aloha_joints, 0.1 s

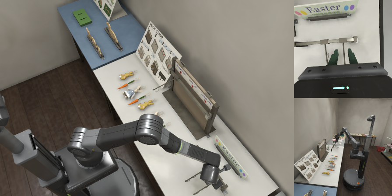R joints 40 61 58 18 46 -51, 586 -450 127, 35 0 -94, 1 -100 0, 31. Torso joints 505. Base. Camera 141 -625 1456, 24 51 -83, 87 -49 -4
[0.690, 1.068, 1.019, 0.314, 0.802, -0.886, 0.28, 0.505, 0.000, 0.000, 0.000]

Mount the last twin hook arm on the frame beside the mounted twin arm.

[0.687, 1.123, 1.002, 0.326, 0.765, -0.900, 0.28, 0.505, 0.000, 0.000, 0.000]
